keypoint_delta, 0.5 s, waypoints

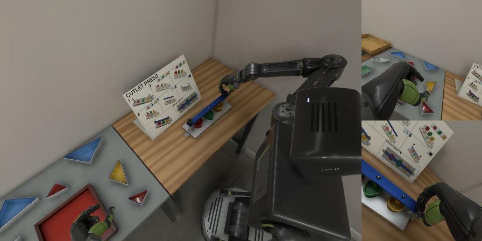R 209 774 738, -2 100 0, -74 -1 67, 22, tips 12 28 124, 24 63 125, 5 65 125, -10 43 56, -22 42 50. L -261 564 94, 11 64 76, 99 1 -15, 18, tips 15 -24 124, 15 -70 126, 7 -44 74, -10 -40 66, -21 -39 59. Base. Camera 886, -5 81 58, 100 6 0

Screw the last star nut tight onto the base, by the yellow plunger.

R500500500507500494495500506t501495500i500506500m499505500r500500500l500500500 L500500500496500501505500499t500499500i501500500m500500500r500500500l499500500 B500500500
